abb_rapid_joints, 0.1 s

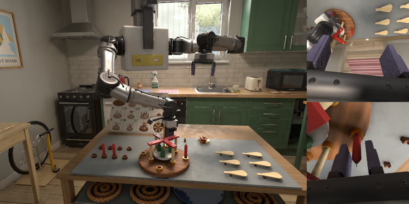R joints 58 13 -104 89 58 -71 -1, 401 12 953, 0 0 -100, -100 6 0, 28. L joints 88 55 -85 130 89 -87 30, 406 204 1287, 5 -10 -99, 70 71 -3, 90. Torso joints 591. Base. Camera 1216 -350 1360, -92 31 -23, 33 95 -1
T_ROB_R: MoveAbsJ [58.4,12.8,-103.8,89.2,57.7,-71.4,-0.9], vmax, fine, tool0;
T_ROB_R: g_MoveTo 28.0;
T_ROB_L: MoveAbsJ [87.5,55.4,-85.1,129.7,89.4,-86.9,29.8], vmax, fine, tool0;
T_ROB_L: g_MoveTo 90.0;
Set_torso [590.5];
Set_base [0.0,0.0,0.0];

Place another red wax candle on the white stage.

T_ROB_R: MoveAbsJ [60.3,14.1,-102.6,93.5,58.9,-74.2,0.6], vmax, fine, tool0;
